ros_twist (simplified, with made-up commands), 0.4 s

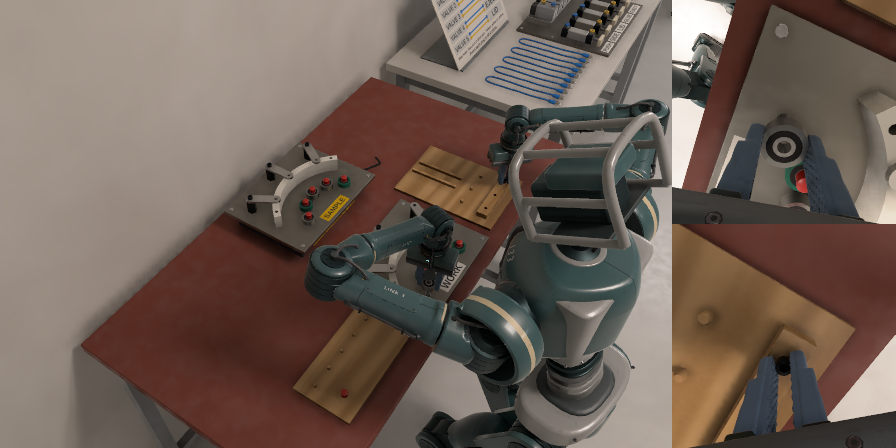R 400 -383 29, 0 0 -100, -58 -82 0, 12. L 305 58 50, 0 0 -100, 93 37 0, 33. Base. Camera -215 813 1239, 51 -45 -74, -69 -72 -3

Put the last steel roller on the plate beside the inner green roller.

right_twist: {linear: {x: 0.000, y: 0.000, z: 0.000}, angular: {x: 0.00, y: 0.00, z: 0.00}}
right_gripper: {position: 0.000}
left_twist: {linear: {x: 0.001, y: 0.001, z: -0.058}, angular: {x: 0.00, y: 0.00, z: 0.00}}
left_gripper: {position: 0.000}
cmd_vel: {linear: {x: 0.000, y: 0.000}, angular: {z: 0.000}}
